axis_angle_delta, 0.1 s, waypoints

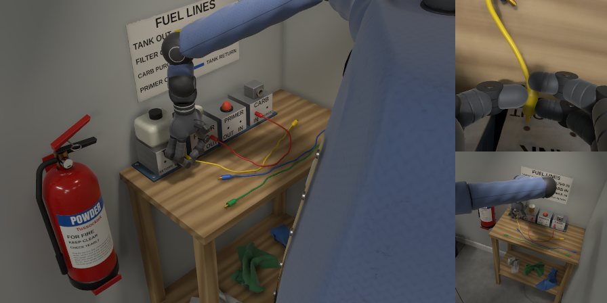R 662 -629 46, 0 -1 -100, 32 95 -1, 2, tips 0 -15 157, 15 6 161, -15 15 161. Base. Camera 64 424 919, 34 -75 -57, -92 -39 -4

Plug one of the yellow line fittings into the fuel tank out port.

position: 1.2 -0.4 0.0; rotation: -0.12 -0.48 -0.87 0.2; gripper: 0.0; thumb: 0.0 1.1 -0.6; index: 0.0 -1.1 -0.7; middle: 0.0 -1.2 -0.6
base: 0.0 0.0 0.0
